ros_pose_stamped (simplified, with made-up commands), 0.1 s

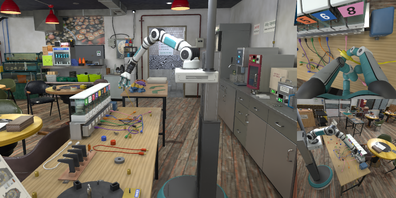R 667 -344 1082, 41 26 -87, -74 -47 -49, 39, tips 0 28 100, 13 -4 144, 16 22 108, -16 22 109, -12 3 143. Base. Camera 183 1751 1418, 10 -97 -21, -99 -11 -1
pose: {position: {x: 0.6671, y: -0.3437, z: 1.0824}, orientation: {x: -0.848, y: 0.466, z: -0.123, w: 0.221}}
gripper: {position: 0.0389}
thumb: {thumb_x: 0.0000, thumb_y: 0.0278, thumb_z: 0.0998}
index: {index_x: 0.0134, index_y: -0.0039, index_z: 0.1443}
middle: {middle_x: 0.0160, middle_y: 0.0221, middle_z: 0.1082}
ring: {ring_x: -0.0159, ring_y: 0.0221, ring_z: 0.1086}
little: {little_x: -0.0123, little_y: 0.0029, little_z: 0.1425}
base: {forward: 0.0000, left: 0.0000, turn_left: 0.000}

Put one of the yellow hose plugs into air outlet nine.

pose: {position: {x: 0.6668, y: -0.3380, z: 1.1362}, orientation: {x: -0.885, y: 0.395, z: -0.101, w: 0.226}}
gripper: {position: 0.0387}
thumb: {thumb_x: 0.0000, thumb_y: 0.0277, thumb_z: 0.0999}
index: {index_x: -0.0014, index_y: 0.0005, index_z: 0.1350}
middle: {middle_x: 0.0161, middle_y: 0.0221, middle_z: 0.1085}
ring: {ring_x: -0.0161, ring_y: 0.0222, ring_z: 0.1088}
little: {little_x: 0.0009, little_y: 0.0005, little_z: 0.1345}
